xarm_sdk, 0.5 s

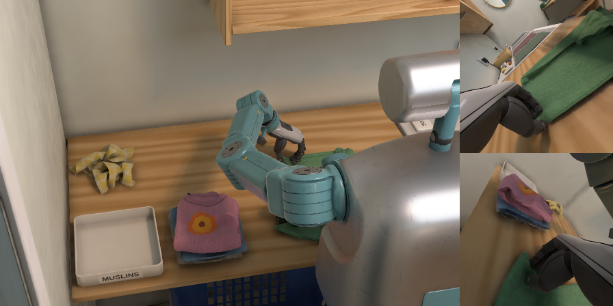R 348 173 15, 0 -1 -100, 62 79 -1, 18, tips 15 29 124, 21 62 126, 4 63 125. L 574 111 16, 0 0 -100, -4 100 0, 16, tips 15 -32 124, 21 -63 125, 4 -63 125. Base. Camera -791 575 1234, 75 -16 -64, -20 -98 1
right.set_servo_cartesian([348.2, 173.2, 15.3, -179.7, 0.1, 141.9])
right.set_gripper_position(164)
right.move_thumb(14.5, 28.9, 124.1)
right.move_index(21.2, 61.8, 125.6)
right.move_middle(4.3, 63.0, 124.9)
left.set_servo_cartesian([574.4, 111.1, 15.8, -180.0, 0.0, -177.8])
left.set_gripper_position(141)
left.move_thumb(15.4, -31.9, 124.4)
left.move_index(20.5, -63.1, 125.2)
left.move_middle(4.1, -62.5, 125.1)
base.move(0.0, 0.0, 0.0)

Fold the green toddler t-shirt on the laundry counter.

right.set_servo_cartesian([345.7, 168.1, 12.5, -179.6, 0.1, 141.9])
right.set_gripper_position(30)
right.move_thumb(14.8, 35.7, 124.3)
right.move_index(21.2, 52.5, 125.1)
right.move_middle(4.3, 55.1, 124.9)
left.set_servo_cartesian([574.4, 108.0, 12.8, -180.3, -0.1, -177.7])
left.set_gripper_position(0)
left.move_thumb(15.5, -40.1, 124.5)
left.move_index(21.3, -54.4, 125.3)
left.move_middle(4.1, -52.8, 125.1)
base.move(-0.2, 0.1, 0.0)
